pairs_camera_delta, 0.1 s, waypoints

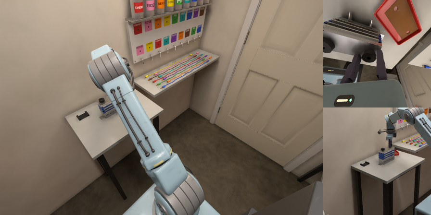R -255 -99 842, 0 72 69, 27 -67 69, 39. Base. Camera 636, 0 -72 -69

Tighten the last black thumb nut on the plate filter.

position x=-10 y=+0 z=+0 rotation rx=-0.1 ry=-19.9 rz=-19.0 | base forward=+0 left=+0 turn_left=+0.0
